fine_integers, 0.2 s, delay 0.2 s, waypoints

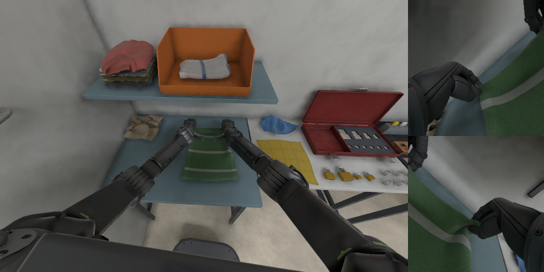R 719 -34 818, 43 7 -90, 89 14 44, 4, tips 13 33 103, 18 50 105, 4 50 105, -11 46 103, -23 47 92. L 703 139 819, 43 1 -90, -90 -2 -43, 0, tips 14 -36 102, 18 -50 105, 4 -48 105, -10 -44 102, -23 -45 92. Base. Head 7 50. Camera 132 10 1455, 63 8 -77, 12 -99 0
71867,-3376,81845,18215,21364,4920,397,1308,3306,10308,1765,4970,10493,372,4956,10485,-1063,4645,10261,-2277,4669,9186,70295,13933,81867,-19870,19512,-4438,49,1416,-3604,10245,1832,-5033,10535,391,-4795,10515,-1048,-4354,10227,-2348,-4500,9159,0,0,0,1220,8801

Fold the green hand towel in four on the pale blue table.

72239,-3346,81317,18423,21580,4595,0,1411,4654,9758,1693,4165,10185,393,4655,10361,-1006,4478,10223,-2356,4811,9189,70670,13992,81400,-20017,19617,-4209,0,1405,-4753,9751,1736,-3955,10141,409,-4465,10328,-1050,-4487,10230,-2340,-4496,9160,-5,-27,8,1313,8651
